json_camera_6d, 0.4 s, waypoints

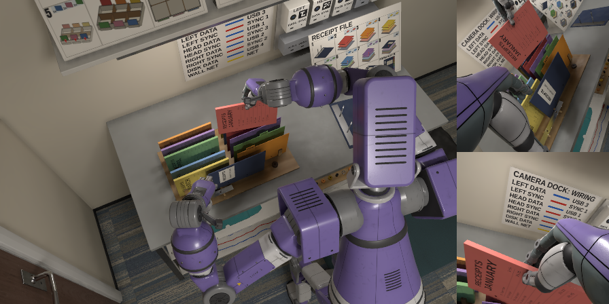R 62 -158 1309, -22 48 85, -17 -87 46, 2, tips 16 37 124, 24 54 126, 10 54 125, -10 43 56. L -59 154 1198, 4 46 89, -22 87 -44, 96, tips 15 12 123, 21 -106 124, 4 -106 125, -13 -107 122. Base. Camera 1432, -4 -46 -89
{"right": {"position": [0.062, -0.158, 1.309], "rotation": [-0.960, 0.046, -0.275, -0.172, -0.873, 0.455], "gripper": 0.002, "thumb": [0.016, 0.037, 0.124], "index": [0.024, 0.054, 0.126], "middle": [0.010, 0.054, 0.125], "ring": [-0.010, 0.043, 0.056]}, "left": {"position": [-0.059, 0.154, 1.198], "rotation": [0.975, 0.179, -0.134, -0.221, 0.869, -0.442], "gripper": 0.096, "thumb": [0.015, 0.012, 0.123], "index": [0.021, -0.106, 0.124], "middle": [0.004, -0.106, 0.125], "ring": [-0.013, -0.107, 0.122]}, "base": [0.000, 0.000, 0.000]}

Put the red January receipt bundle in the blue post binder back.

{"right": {"position": [0.102, -0.160, 1.312], "rotation": [-0.970, -0.040, -0.238, -0.096, -0.841, 0.532], "gripper": 0.000, "thumb": [0.019, 0.065, 0.112], "index": [0.021, 0.042, 0.121], "middle": [0.005, 0.040, 0.117], "ring": [-0.010, 0.043, 0.056]}, "left": {"position": [-0.059, 0.154, 1.198], "rotation": [0.975, 0.179, -0.134, -0.221, 0.869, -0.442], "gripper": 0.096, "thumb": [0.015, 0.012, 0.123], "index": [0.021, -0.106, 0.124], "middle": [0.004, -0.106, 0.125], "ring": [-0.013, -0.107, 0.122]}, "base": [0.000, 0.000, 0.000]}
